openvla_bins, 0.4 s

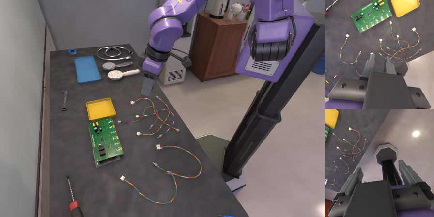R 83 -441 745, -8 73 68, 36 -61 70, 94. L -50 -66 595, -27 68 68, 23 -64 73, 26. Camera 1421, 8 -73 -68

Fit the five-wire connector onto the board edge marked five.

128 128 128 128 128 128 255 116 176 179 136 93 137 70
